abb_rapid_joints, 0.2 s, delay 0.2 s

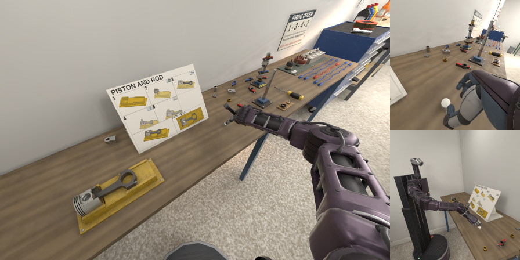R joints 73 44 -94 73 37 -44 114, 668 -266 53, 37 34 -86, 67 -74 0, 23, tips 13 15 90, 13 64 92, 5 37 62, -8 34 56, -18 32 50. Torso joints 646. Base. Camera 131 -13 568, 68 -9 -72, -13 -99 0
MoveAbsJ [73.3,44.4,-93.9,72.6,37.2,-44.3,113.6], vmax, fine, tool0;
g_MoveTo 23.1;
Set_thumb [13.3,14.7,90.5];
Set_index [13.4,64.2,91.6];
Set_middle [5.3,36.7,62.3];
Set_ring [-8.4,33.7,55.6];
Set_little [-17.9,32.4,49.7];
Set_torso [646.5];
Set_base [0.0,0.0,0.0];

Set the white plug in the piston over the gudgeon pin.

MoveAbsJ [72.7,43.1,-94.9,69.8,36.7,-43.2,115.4], vmax, fine, tool0;
g_MoveTo 23.2;
Set_thumb [14.0,14.5,90.2];
Set_index [13.2,63.9,91.6];
Set_middle [4.6,36.7,62.4];
Set_ring [-8.4,33.6,56.1];
Set_little [-17.7,32.3,49.7];
